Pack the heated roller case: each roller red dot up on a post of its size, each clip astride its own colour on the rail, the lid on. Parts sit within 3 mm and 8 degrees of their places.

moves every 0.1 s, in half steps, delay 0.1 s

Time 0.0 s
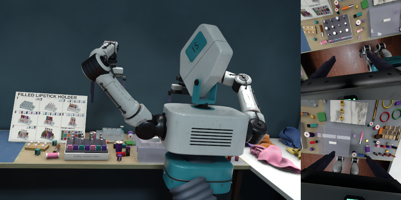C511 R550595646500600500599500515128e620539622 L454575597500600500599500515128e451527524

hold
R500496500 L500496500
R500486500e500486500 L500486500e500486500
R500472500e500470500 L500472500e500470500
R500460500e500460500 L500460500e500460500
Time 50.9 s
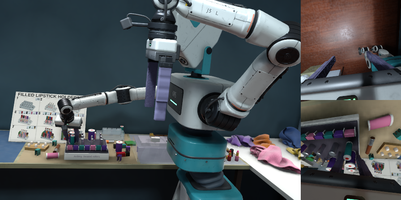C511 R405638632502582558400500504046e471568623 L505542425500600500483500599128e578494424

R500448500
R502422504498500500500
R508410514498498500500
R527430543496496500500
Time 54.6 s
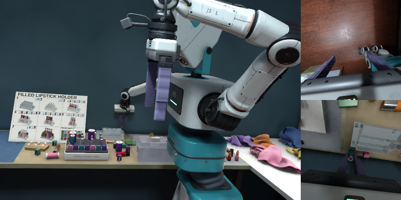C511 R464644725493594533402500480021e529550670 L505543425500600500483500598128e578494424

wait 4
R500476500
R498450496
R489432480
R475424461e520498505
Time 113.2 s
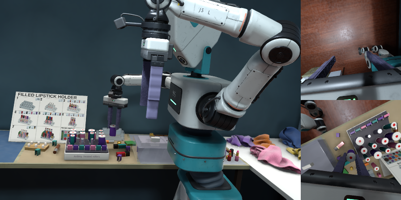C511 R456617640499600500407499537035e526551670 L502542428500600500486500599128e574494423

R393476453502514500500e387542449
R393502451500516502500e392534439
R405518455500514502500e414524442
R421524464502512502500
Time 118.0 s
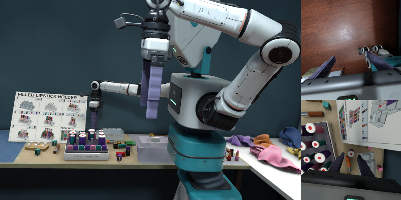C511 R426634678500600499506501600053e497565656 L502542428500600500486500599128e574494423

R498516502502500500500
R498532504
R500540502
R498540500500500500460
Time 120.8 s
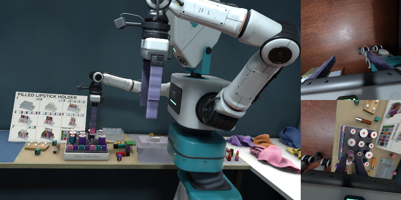C511 R433615626499600500477500597028e500563658 L502542428500600500486500599128e574494424

hold
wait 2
R500516500
R502532500500502498500
R502542500
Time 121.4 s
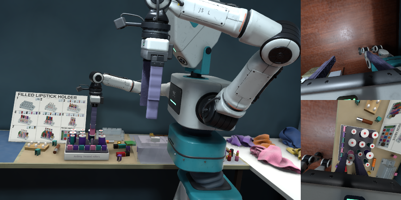C511 R433617626499600500477500597028e500564658 L502542428500600500486500599128e574494423

R500544498500500500500
R500542498
R500538500
R500532500
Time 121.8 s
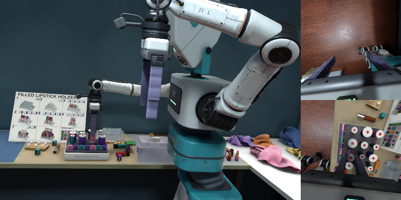C511 R433627626500600500478500598028e501566658 L502542428500600500486500599128e574494423

R500524500500500500510
R500516500
R500508500
R500504500
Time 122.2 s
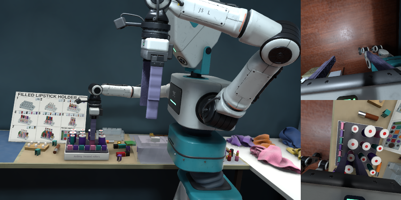C511 R433632626500600500478500598028e501568658 L502542428500600500486500599128e574494423

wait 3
R500500500
hold
hold
R500476500
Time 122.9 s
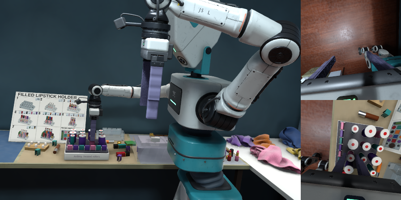C511 R433633626500600500478500598038e501568658 L502542428500600500486500599128e574494423

R502448502
R508426516
R519422537
R538454565
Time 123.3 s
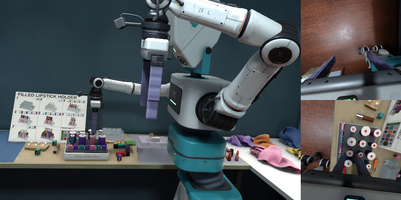C511 R434620628499600500478500598038e502565659 L502543427500600500486500599128e574494423

R558492584500500500504
R576516582
R586524570498502500500
R593538551
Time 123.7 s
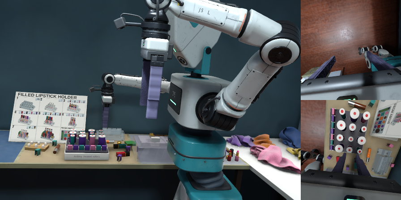C511 R448619646499600500478500598038e517557668 L502542428500600500486500599128e574494423

R595550533
R596560517
R592562505500502500500e562452500
R578558496e544468497
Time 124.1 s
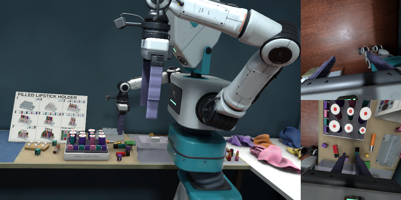C511 R469631652499600500479500598042e537541671 L502542428500600500486500599128e574494423

R560550492
R538540493
R514528496
R504516500
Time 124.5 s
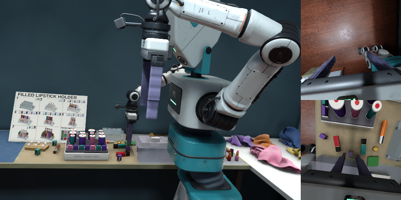C511 R481641651499600500480500598042e544536671 L502543428500600500486500599128e574494423

hold
hold
hold
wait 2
R498514500500498498500
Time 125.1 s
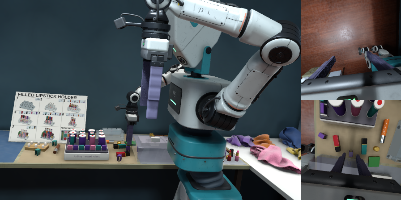C511 R481642651499600500480500598042e543537671 L502542428500600500486500599128e574494423

R498528500500496498500
R500530500
R502524500500500500460
R500516500500500500460
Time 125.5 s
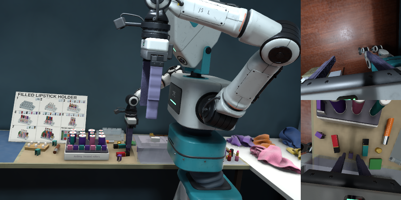C511 R481648651500600499478501598042e541539671 L502542428500600500486500599128e574494423

R500510502500500500460
R500504500
hold
R500500500500500500475
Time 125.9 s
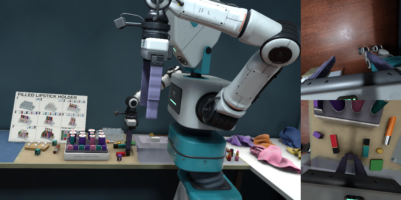C511 R481649651500600499478501598017e540540671 L502542428500600500486500599128e574494423

R500500500
hold
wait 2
R498474500
R494446496
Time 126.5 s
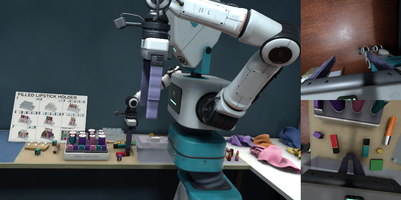C511 R481649651500600499478501598017e539540671 L502542428500600500486500599128e574494423

R478426483
R459418469
R439424454
R424432444
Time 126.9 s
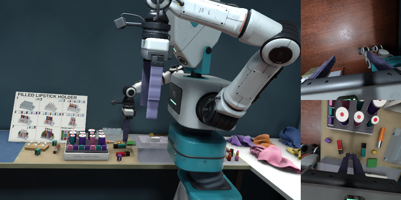C511 R474632646500600500478500598017e541538671 L502542428500600500486500599128e574494423

R418436440
R416438438
R414450436
R410470433
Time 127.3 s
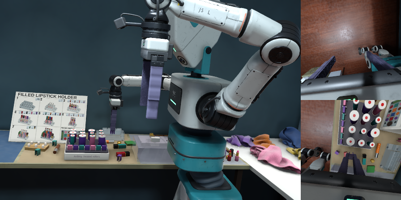C511 R456618632500600499478501598017e525552670 L502542428500600500486500599128e574494423

R408498431502498502500e393552447
R410522433
R426542444
R445554458
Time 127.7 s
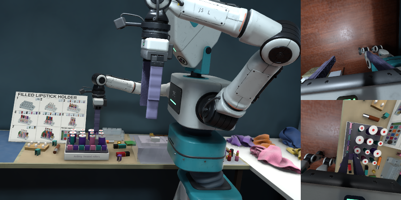C511 R437619618501600500477500597017e501565658 L502542427500600500486500599128e574494423

R463544475
R478530485
R490520494
R496516498
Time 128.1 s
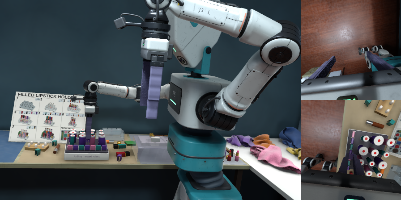C511 R430627612500600500477500597017e494570651 L502542428500600500486500599128e574494423

hold
hold
hold
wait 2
R502508500
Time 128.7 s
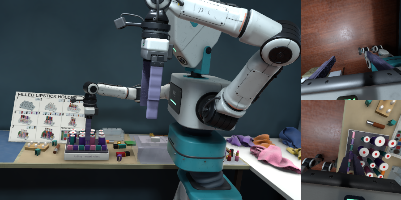C511 R429629612500600500477500597017e494570651 L502542428500600500486500599128e574494423

R504514498500502500500
R504522498
R502528500
R500530500
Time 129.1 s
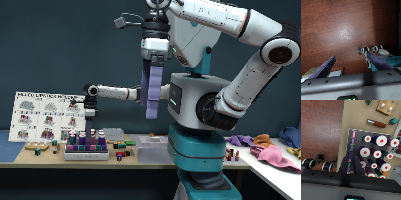C511 R430632612500600500478500598017e494571651 L502542428500600500486500599128e574494423

R498528500500500500510
R500520500500500500508
R500512500
hold
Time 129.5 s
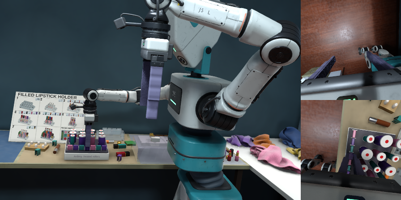C511 R430637612500600500478500598017e495573651 L502543428500600500486500599128e574494423

hold
hold
hold
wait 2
R500474500
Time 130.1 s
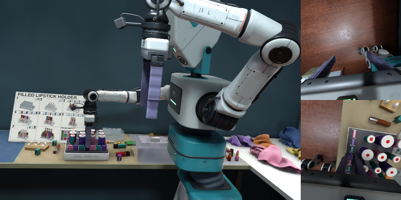C511 R430638612500600500478500598025e495574651 L502542428500600500486500599128e574494423

R504444500500498500500
R518424503500488500500
R536422503500474500500
R560454504500456500500
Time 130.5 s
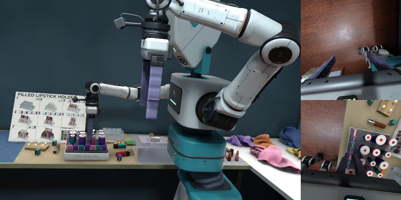C511 R433625612499600500472500596025e495570652 L502543428500600500486500599128e574494423

R580494504500442498517
R588516507500436498500
R588526507500436498500
R588538505500436498500
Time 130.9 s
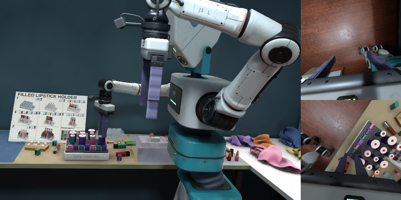C511 R450624614499600500433499574039e506565661 L502542428500600500486500599128e574494423

R586550504498438498500
R576562506498446498500
R560566504500458500500
R540552501500472500500
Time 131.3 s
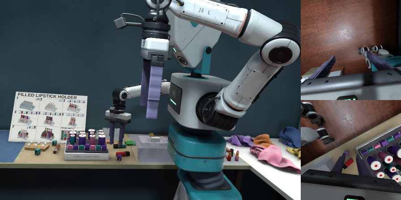C511 R468636615499600500408499539042e519559668 L502542428500600500486500599128e574494423

R524532501500482500500
R512514500
hold
hold
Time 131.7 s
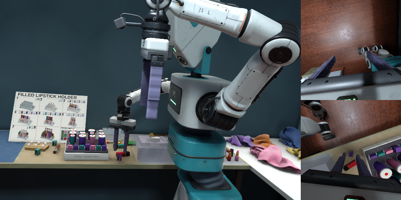C511 R472642615499600500404499528042e523557669 L502542428500600500486500599128e574494423

hold
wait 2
R498516502500498498500
R498532502500496498500
R500532500500496498500
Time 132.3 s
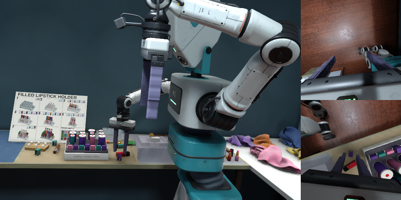C511 R472644615500600500404500527042e522558669 L502542428500600500486500599128e574494423

R500524500500498500460
R500516500500500500460
R500510500500500500460
R500504500500500500468
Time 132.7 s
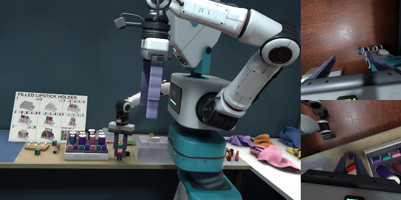C511 R472649615501600500403501526021e521561668 L502542428500600500486500599128e574494423

hold
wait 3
R498476502
R494448500500504502500
R474426497500516502500
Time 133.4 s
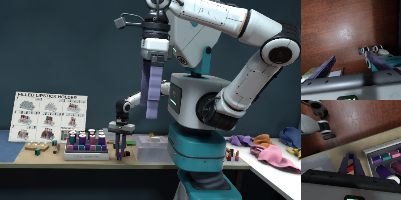C511 R472647615500600500403500526017e521560668 L502543428500600500486500599128e574494423

R448416495500528500500
R420422492500542498500e447522480
R402438491500554498500
R390456489500560500500
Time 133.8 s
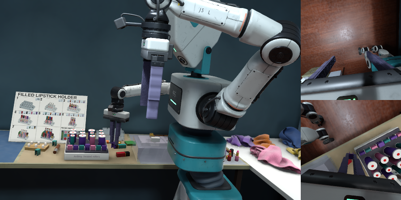C511 R461630614500600500411500545017e516561666 L502542428500600500486500599128e574494423

R388474487500562502500
R386486487502562502500
R386498489502562502500
R396512489502556502500
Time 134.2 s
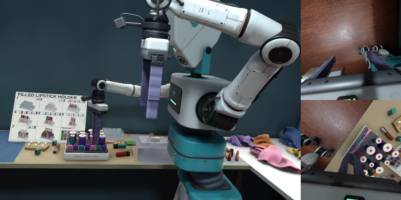C511 R437623612501600499441501581017e497568655 L502542428500600500486500599128e574494423

R412522491502548502500
R438520494502534504500
R462516497500520504500
R482514499500510502500
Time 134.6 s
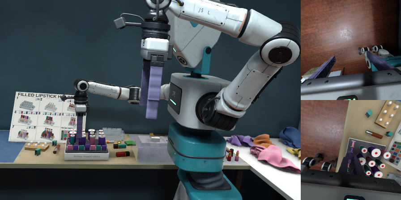C511 R418626609501600499473501596017e485571642 L502543428500600500486500599128e574494423

R494514502
Re502496504
R500504500
hold
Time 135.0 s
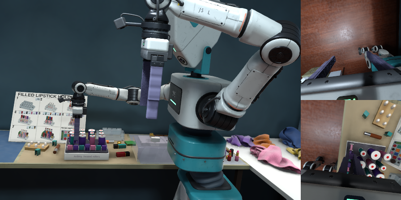C511 R416629609500600499478500598017e484571640 L502543428500600500486500599128e574494423

hold
hold
R502506498
R502512496
R502520496
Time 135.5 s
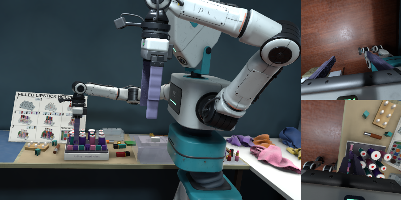C511 R416629609500600499478501597017e484571640 L502542428500600500486500599128e574494423

R500528498
R500532500
R500530500502498500510
R500520500502498502508
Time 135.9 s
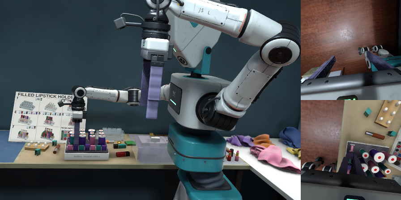C511 R416635609500600499478501598017e484573640 L502542428500600500486500599128e574494423

R500510500
hold
hold
R500500500
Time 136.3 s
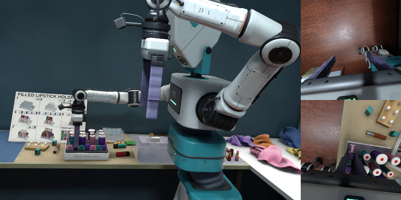C511 R416638609499600500477500597025e485574640 L502542428500600500486500599128e574494423

hold
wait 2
R500474500
R502444504498502500500
R511422518498508500500
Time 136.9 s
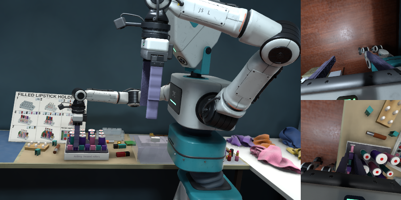C511 R416636609499600500477500597025e485574640 L502542428500600500486500599128e574494423

R523418537500514500500
R540448567500526502500
R557486594498536502522
R565502606498540502500
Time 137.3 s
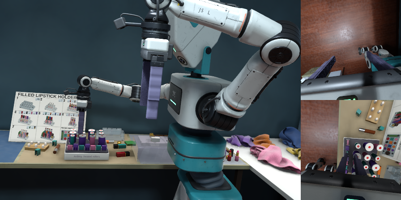C511 R421621617498600500489500599025e490568648 L502543427500600500486500599128e574494423

R563502606500540504500
R563500606500540504500
R565498606500540502500
R565498608502540502500
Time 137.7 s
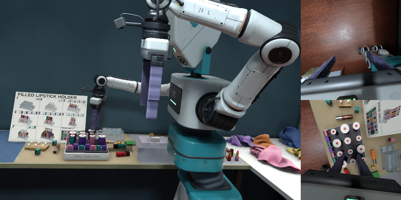C511 R435621641494600500520501598047e510563664 L502543428500600500486500599128e574494423

R563500606502542502500
R563504606502542502500
R565506606502540504500
R565508608502540504500e564446506
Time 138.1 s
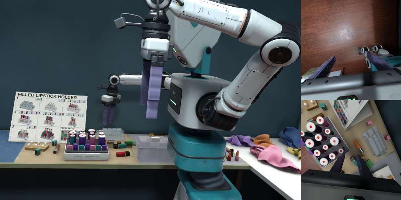C511 R449621665493600504550500587047e529549671 L502542428500600500486500599128e574494423

R565512608502540502500e552458499
R563516606502540502500
R565518606504540502500
R563518606506540502500
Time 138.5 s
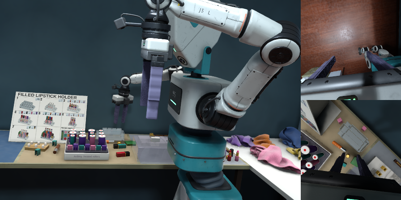C511 R464624689492599507574501567047e541538671 L502543428500600500486500599128e574494423

R565522606504540500500
R565526606504540502500
R563526602506538502500
R555526592506534500500
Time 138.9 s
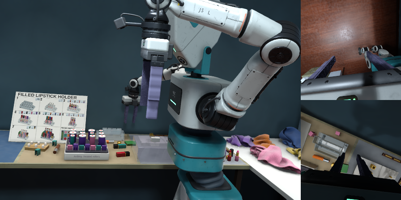C511 R478629713493599512591501541047e544535671 L502542428500600500486500599128e574494423

R546524577504528500500
R532516555502520500500
R521510533502512500500
R510504514502506500500
